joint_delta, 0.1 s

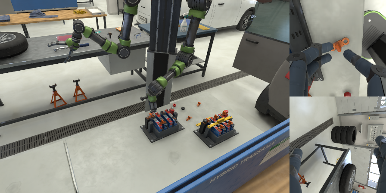R joints 61 5 126 0 -109 -1, 337 -673 389, 44 -76 -47, 24 -41 88, 126, tips 0 -75 146, 12 74 147, -12 74 147. L joints -28 6 77 30 -105 59, 388 5 58, 3 6 -100, -88 -47 -6, 19, tips 0 19 145, 12 -17 146, -12 -18 146. Torso joints 841. Base. Camera 1377 127 911, -79 -14 -60, -20 98 3

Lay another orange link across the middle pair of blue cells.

R500500499500500500500i500500500m500500500 L500504483498512493501t500500500i500500500m500500500 B500500500
